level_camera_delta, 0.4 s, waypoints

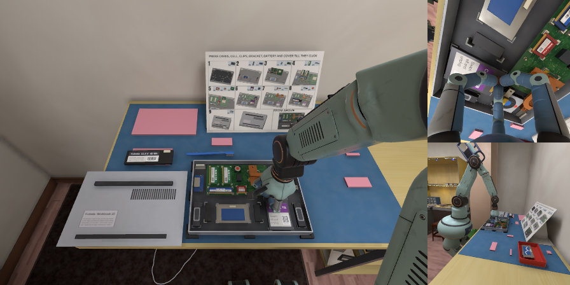R 174 616 265, 0 100 0, 0 0 100, 6, tips 0 -11 132, 10 5 132, -10 5 132. Base. Head 0 52. Camera 648, 0 79 62, 100 0 0

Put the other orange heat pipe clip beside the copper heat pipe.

R479490565500500500494t500506495i491495493m509495493 B500500500
